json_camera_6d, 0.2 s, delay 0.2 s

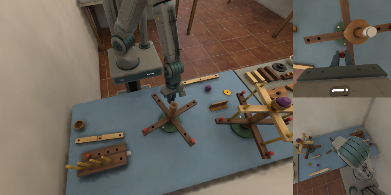R 138 14 735, 9 63 77, -89 40 -22, 16. Base. Camera 799, -5 -53 -84
{"arm": {"position": [0.138, 0.014, 0.735], "rotation": [0.448, 0.668, -0.594, -0.889, 0.402, -0.218], "gripper": 0.016}, "base": [0.000, 0.000, 0.000]}

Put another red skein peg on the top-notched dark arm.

{"arm": {"position": [0.240, -0.001, 0.741], "rotation": [0.488, 0.649, -0.583, -0.867, 0.436, -0.241], "gripper": 0.000}, "base": [0.000, 0.000, 0.000]}
